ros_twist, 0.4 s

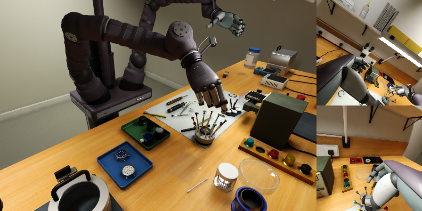R 789 -76 138, 37 30 -88, 79 -61 13, 18, tips 15 18 140, 15 66 141, 7 35 80, -9 32 70, -23 32 62. L 581 267 314, 37 -87 -34, -92 -38 -2, 114, tips 15 24 137, 21 -109 141, 4 -109 141, -13 -110 136, -28 -111 118. Camera 975 -542 418, -59 62 -52, 70 71 4

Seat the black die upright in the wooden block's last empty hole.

right_twist: {linear: {x: -0.198, y: -0.104, z: -0.030}, angular: {x: 0.22, y: -0.03, z: -0.38}}
right_gripper: {position: 0.018}
right_thumb: {thumb_x: 0.000, thumb_y: 0.000, thumb_z: 0.000}
right_index: {index_x: 0.000, index_y: 0.000, index_z: 0.000}
right_middle: {middle_x: 0.000, middle_y: 0.000, middle_z: 0.000}
right_ring: {ring_x: 0.000, ring_y: 0.000, ring_z: 0.000}
right_little: {little_x: 0.000, little_y: 0.000, little_z: 0.000}
left_twist: {linear: {x: 0.000, y: -0.001, z: 0.000}, angular: {x: 0.00, y: 0.00, z: 0.00}}
left_gripper: {position: 0.114}
left_thumb: {thumb_x: 0.000, thumb_y: 0.000, thumb_z: 0.000}
left_index: {index_x: 0.000, index_y: 0.000, index_z: 0.000}
left_middle: {middle_x: 0.000, middle_y: 0.000, middle_z: 0.000}
left_ring: {ring_x: 0.000, ring_y: 0.000, ring_z: 0.000}
left_little: {little_x: 0.000, little_y: 0.000, little_z: 0.000}
